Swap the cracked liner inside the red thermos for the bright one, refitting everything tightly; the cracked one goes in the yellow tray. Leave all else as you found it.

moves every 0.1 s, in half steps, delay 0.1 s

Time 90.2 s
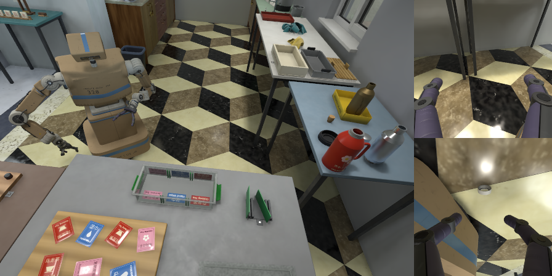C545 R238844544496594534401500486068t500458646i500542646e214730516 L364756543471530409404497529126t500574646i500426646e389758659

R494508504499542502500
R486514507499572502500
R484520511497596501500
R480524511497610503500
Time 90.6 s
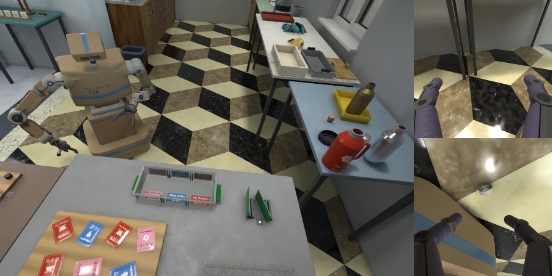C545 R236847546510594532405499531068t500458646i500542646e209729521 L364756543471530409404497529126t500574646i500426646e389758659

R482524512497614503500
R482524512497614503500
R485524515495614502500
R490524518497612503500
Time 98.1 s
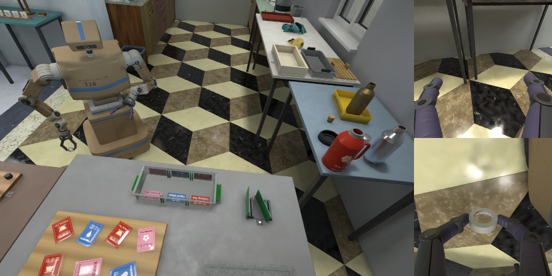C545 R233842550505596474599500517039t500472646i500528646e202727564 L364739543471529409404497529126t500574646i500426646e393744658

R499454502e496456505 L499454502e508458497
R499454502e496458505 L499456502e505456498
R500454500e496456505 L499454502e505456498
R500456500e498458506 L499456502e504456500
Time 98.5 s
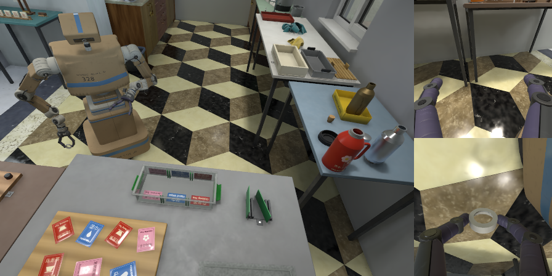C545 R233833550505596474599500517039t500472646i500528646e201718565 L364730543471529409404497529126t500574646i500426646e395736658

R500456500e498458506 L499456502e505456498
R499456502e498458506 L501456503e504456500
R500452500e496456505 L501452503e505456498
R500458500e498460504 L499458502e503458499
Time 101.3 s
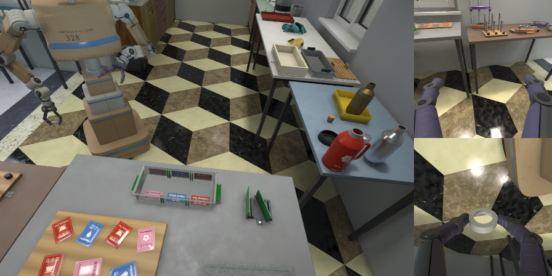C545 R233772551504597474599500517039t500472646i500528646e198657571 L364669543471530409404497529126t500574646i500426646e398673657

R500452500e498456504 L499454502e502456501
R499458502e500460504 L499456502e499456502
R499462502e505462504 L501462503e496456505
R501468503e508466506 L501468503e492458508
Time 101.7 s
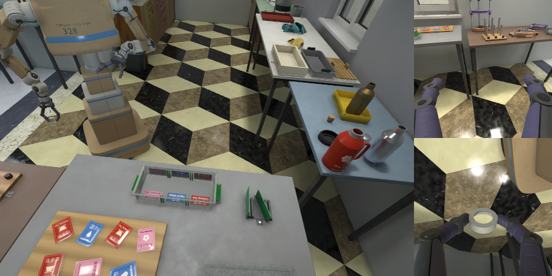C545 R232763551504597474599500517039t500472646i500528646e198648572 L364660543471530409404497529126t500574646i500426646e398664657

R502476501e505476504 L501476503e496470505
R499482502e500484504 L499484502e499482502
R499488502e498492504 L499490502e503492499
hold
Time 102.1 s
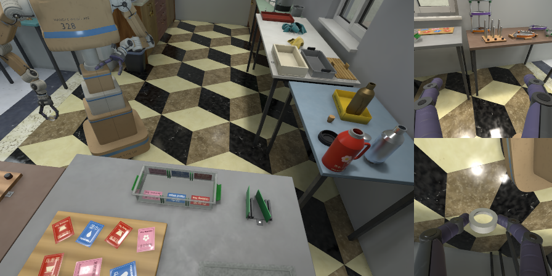C545 R232759551504597474599500517039t500472646i500528646e199643573 L364657543471530409404497529126t500574646i500426646e398657658

hold
R503494499
R513472495507502499500
R528446490516506498500
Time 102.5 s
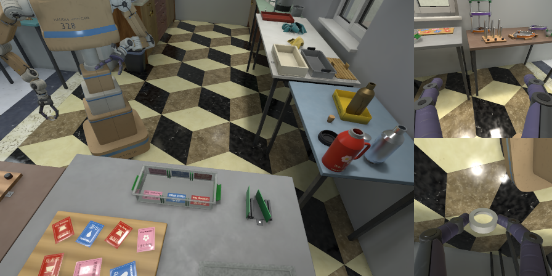C545 R233758551504597475599500517039t500472646i500528646e199643573 L364656543471530409404497529126t500574646i500426646e398657658

R547414483526508496500
R559394480534510493500
R565382476538510493500e488464412
R565380476537510494500e512478396
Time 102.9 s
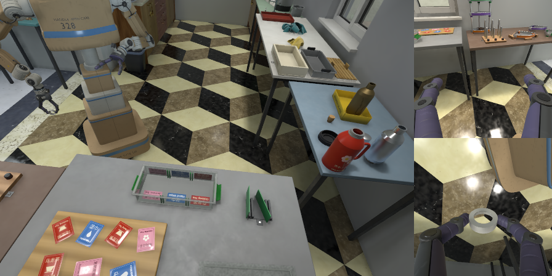C545 R243741548507599493599494510039t500472646i500528646e193635564 L364656543471530409404497529126t500574646i500426646e398657658

R561378474538510497500e531490394
R559378475539512495500e545492395
R561374474541512496500t500510497i500487497e550480389
R562376479543512497500e553462388
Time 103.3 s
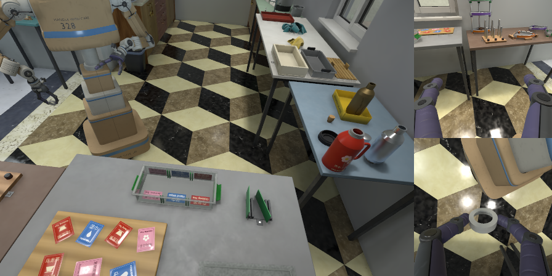C545 R257714543513597519599487499039t500472646i500528646e199631539 L364656543471530409404497529126t500574646i500426646e398657658

R564374478543512497500e551444393
R564374478543512497500e548432403
R564376478541512496500e546430420
R566374478542512494500e545428430
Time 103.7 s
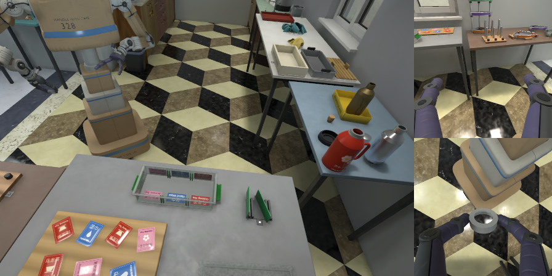C545 R268692539517590541598487489039t500473646i500528647e206622524 L364656543471530409404497529126t500574646i500426646e398657658

R568374479542512494500e547436442
R569374477542512494500e547442453
R569374477543512492500e549444458
R568376479543512492500e549440462
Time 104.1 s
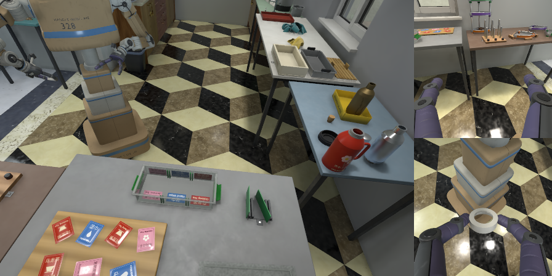C545 R282667535524575561597488477039t500473646i500528647e215608512 L364656543471530409404497529126t500574646i500426646e398657658

R568376479540512493500e549436467
R570374480540512493500e551436472
R567378481540512493500e548438479
R568378479540512493500e547440483
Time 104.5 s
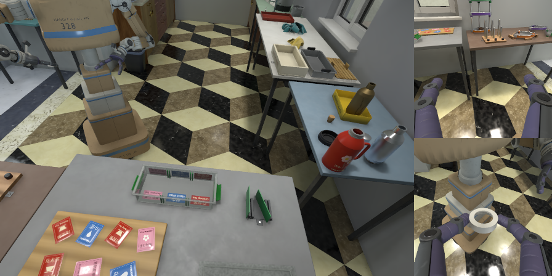C545 R295643531533555577594492466039t500473646i500528647e224596505 L364656543471530409404497529126t500574646i500426646e398657658

R568378479538512493500e540450489 Le502500496
R565378480538512493500e539466491
R552398486532510492500
R540424489525508493500
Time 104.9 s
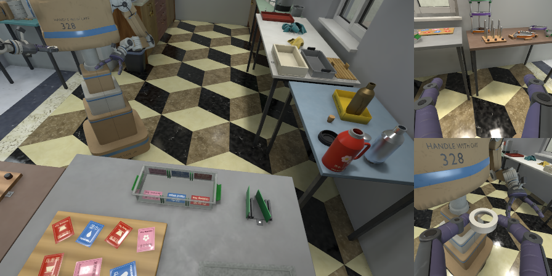C545 R308619527541533585591498458039t500473646i500528647e232586503 L364656543471530409404497529126t500574646i500426646e398657658

R525454493515506496500
hold
hold
hold
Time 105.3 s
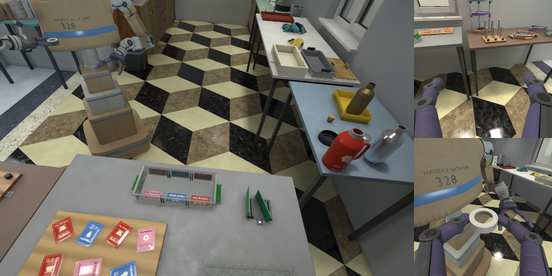C545 R313611525544524587589500455039t500473646i500528647e235586502 L364656543471530409404497529126t500574646i500426646e398657658

R500496504
hold
hold
B502501501
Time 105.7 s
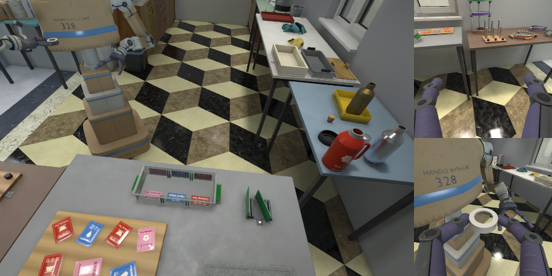C545 R313611525544524586589500455039t500473646i500528647e235587502 L364656543471530409404497529126t500574646i500426646e398657658

B505501502
B507502502
B509502503
B511503504
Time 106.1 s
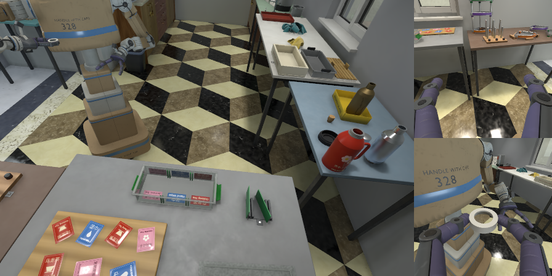C545 R314611523544524587589500455039t500473646i500528647e237587501 L366656541472530409404497529126t500574646i500426646e399657657

B513503505
B515504505
B517505506
B519506507
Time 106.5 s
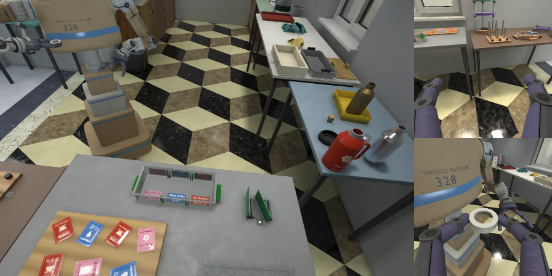C545 R320611520543524587590500456039t500473646i500528647e242587496 L370656538473530408404497527126t500574646i500426646e402657655

B520506507
B522506508
B524506509
B526507510
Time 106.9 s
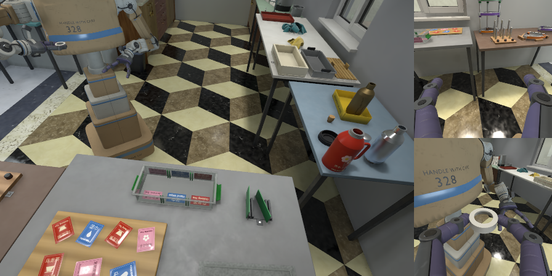C545 R328611514541524588591500458039t500473646i500528647e251587489 L379656534475530408403497525126t500574646i500426646e407657651

B528508510
B531508511
B532508511
B533509512
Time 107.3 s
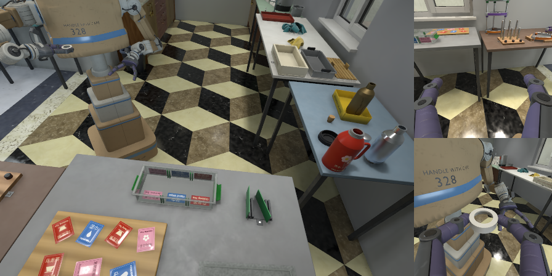C545 R340611506538524589592500461039t500473646i500528647e263587479 L390656527478530407403497522126t500574646i500426646e414657645

B534510512
B536510513
B539511514
B540511514
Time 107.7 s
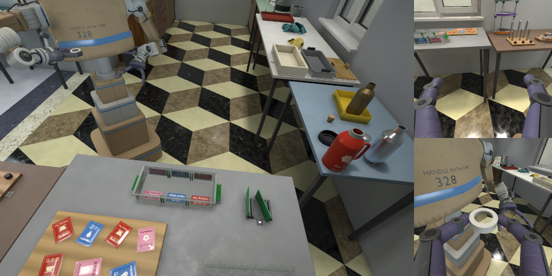C545 R354611497535524591593500464039t500473646i500528647e278587467 L403656520481530406402497519126t500574646i500426646e423657639

B541512515
B543512515
B544512516
B546513516
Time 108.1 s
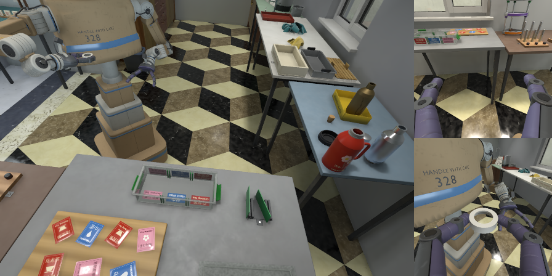C545 R374611485530524592595500469039t500473646i500528647e301587451 L422656511486530406401497514126t500574646i500426646e438657630

B546513517
B546513517
B549514518
B550514518
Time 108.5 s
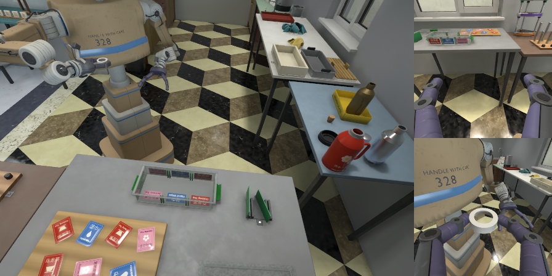C545 R392611476526524593596500473039t500473646i500528647e318587440 L439656504490530405401497510126t500574646i500426646e448657624

B550514518
B551514518
B553515519
B553515519
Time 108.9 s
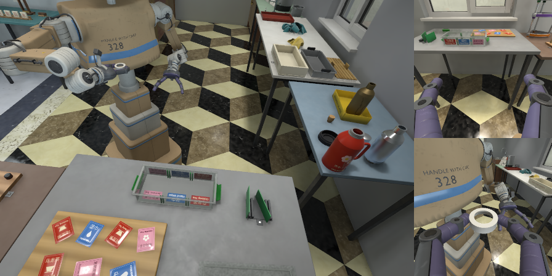C545 R415611466522524595598500478039t500473646i500528647e342587426 L460656496495530405400497505126t500574646i500426646e463657617

B552515519
B554516519
B554516519
B556516520
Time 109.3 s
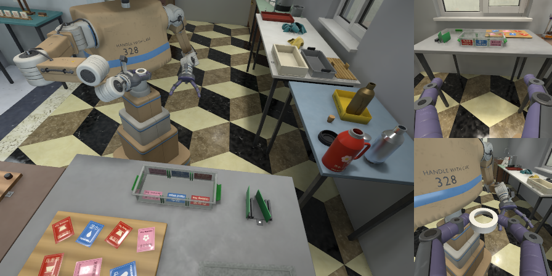C545 R439611456516524596599500483039t500473646i500528647e369587413 L482656489500530404400497499126t500574646i500426646e478657610

B555515520
B556516520
B557517521
B555516520
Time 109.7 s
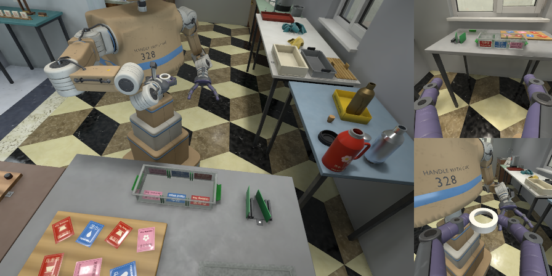C545 R465611447511524596599500489039t500473646i500528647e397587400 L507656482505530405400497493126t500574646i500426646e496657603

B556516520
B556516520
B556516520
R501498503 B555515520
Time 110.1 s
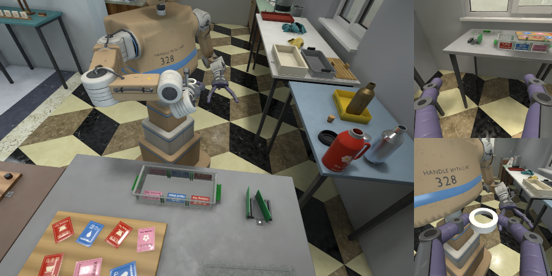C545 R492611441505524597600500495039t500473646i500528647e427587389 L532656478511530405401497488126t500574646i500426646e513657598

B556516520
L499498502 B556516520
B556516520
B555516520
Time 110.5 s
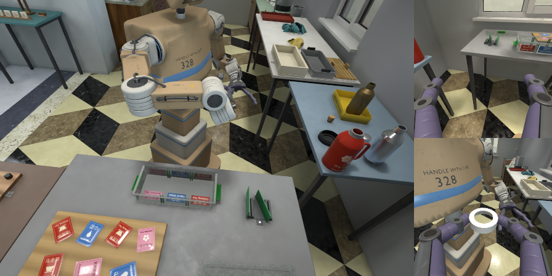C545 R522611434499524597600500501039t500473646i500528647e464586378 L559656474517530406402497481126t500574646i500426646e535657592

B555516520
B554515520
B553515519
B552515519
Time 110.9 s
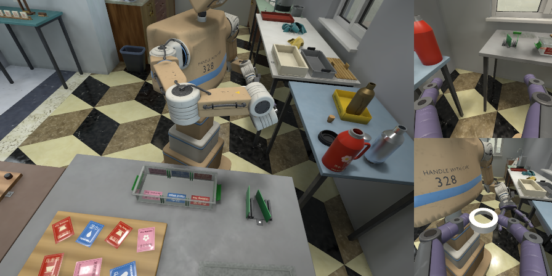C545 R545611431494524597600500506039t500473646i500528647e486587373 L580656472521530407403496477126t500574646i500426646e549657590

B552515519
B551514518
B549514517
B548514517
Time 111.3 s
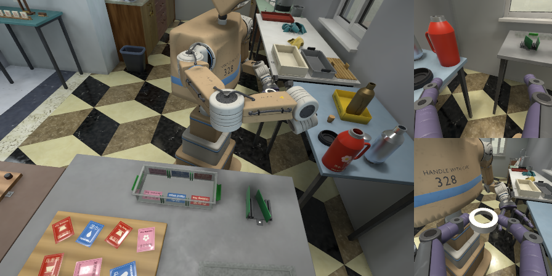C545 R570611429489524596599500511039t500473646i500528647e515587368 L603656472526530408404496472126t500574646i500426646e566657587

B548514518
B547513517
B545512516
B544512516
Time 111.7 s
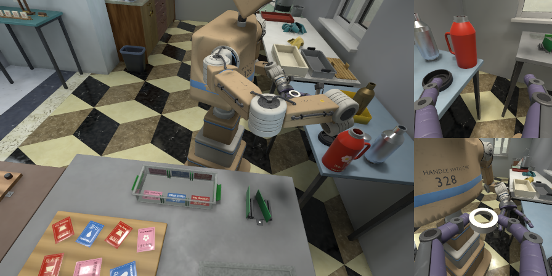C545 R594611428484524596599500516039t500473646i500528647e542587364 L624656473531530410406497467126t500574646i500426646e581657586

B542512515
B541512515
B540511514
B538511514
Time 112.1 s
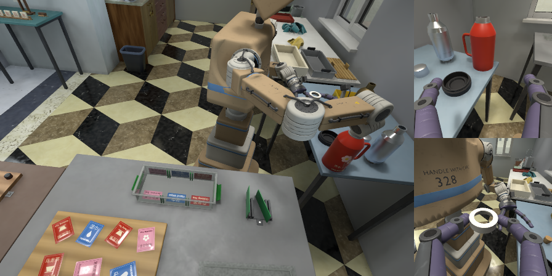C545 R614611428480524595598500520039t500473646i500528647e565587362 L643656474535530411407497463126t500574646i500426646e595657585

B537510513
B535510513
B534509512
B532509512
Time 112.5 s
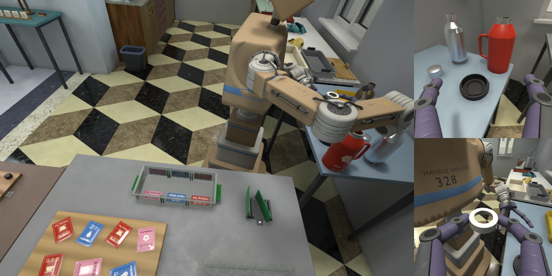C545 R632611429477524594597500524039t500473646i500528647e586587361 L659656476538530412409497459126t500574646i500426646e608657585

B530508511
B528508510
B528508509
B525507509
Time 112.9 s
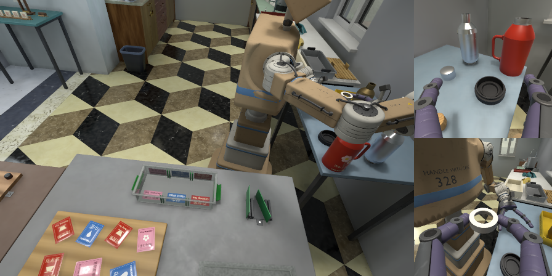C545 R648611430474524593596500527039t500473646i500528647e607587361 L674656478541530414410497456126t500574646i500426646e620657586

B523506509
B521506508
B519505507
B517505506
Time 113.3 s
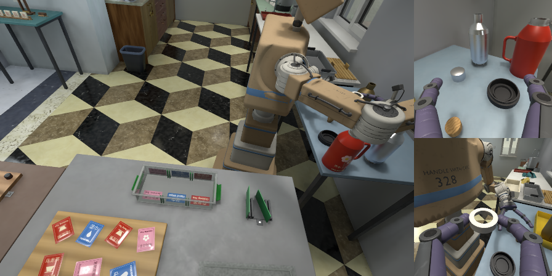C545 R658611431472524593596500529039t500473646i500528647e617587361 L682656480543530415411497454126t500574646i500426646e625657586

B516504505
B514504504
B511503504
B509502504
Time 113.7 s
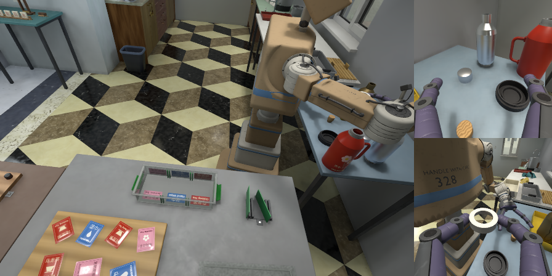C545 R665611432470524592595500531039t500473646i500528647e626587361 L689656481544530415412497453126t500574646i500426646e631657587

B507502503
B505501502
B503501501
hold
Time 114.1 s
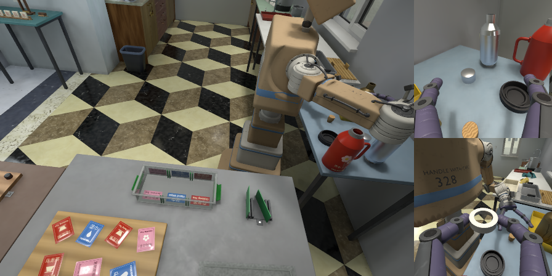C545 R668611433470524592595500531039t500473646i500528647e630587362 L692656482545530416412497452126t500574646i500426646e633657587

hold
hold
L505502483
L513506460499500497500
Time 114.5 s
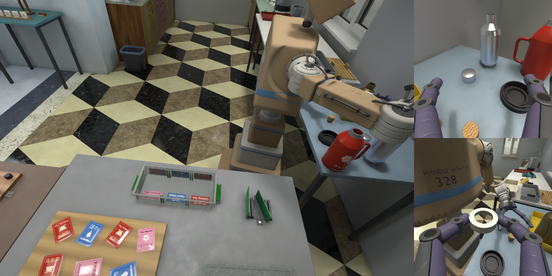C545 R668611433470524592595500531039t500473646i500528647e630587362 L692656481545530416412497452126t500574646i500426646e633657587

L523514427500498496500
L529518403500498496500
L531520387500498496500
L533520384500498496500
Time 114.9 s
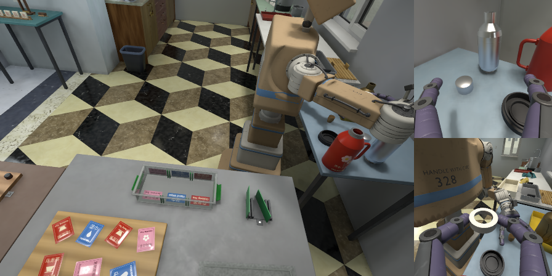C545 R668611433470524592595500531039t500473646i500528647e630586362 L697660465546528416412498452126t500574646i500426646e635662572

L534522386499498497500
L532520392499496497500
L524516414499496497500
L517510442
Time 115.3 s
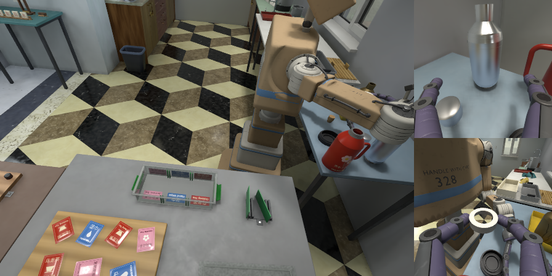C545 R668611432470524592595500531039t500473646i500528647e630587362 L704664442548527416413500450126t500574646i500426646e638662549

L510504472
hold
hold
hold
Le511498505
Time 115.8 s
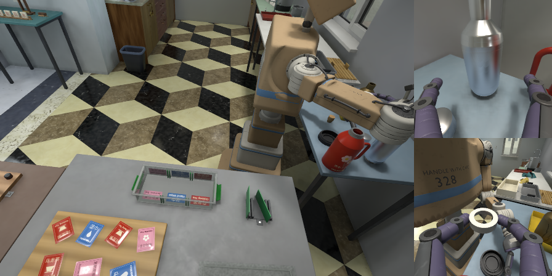C545 R668611432470524592595500531039t500473646i500528647e630587362 L706665436549526417414500450126t500574646i500426646e640660542

Le530496517
Le550492526
Le561488531
Le563484530
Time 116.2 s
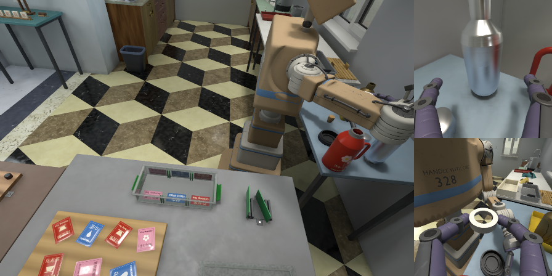C545 R668611432470524592595500531039t500473646i500528647e630587362 L706666436549526417414500450126t500574646i500426646e645660545

L501498498t500493500i500508500e559480519
L511498481498500499500t500487500i500513500e546478489
L524498460t500488500i500512500
L534496441t500491500i500511500
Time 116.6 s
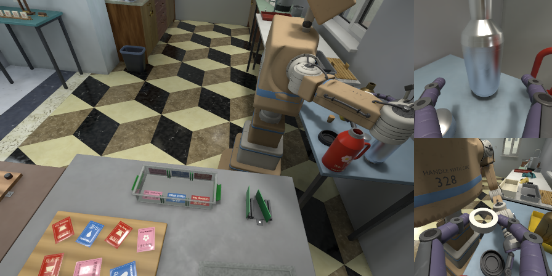C545 R668611433470524592595500531039t500473646i500528647e630587362 L707666435549526417414500449118t500568646i500433647e656656548

L539496434t500494500i500512500
L533496444t500495500i500512500
L520496463t500495500i500512500
L509496484t500494500i500510500
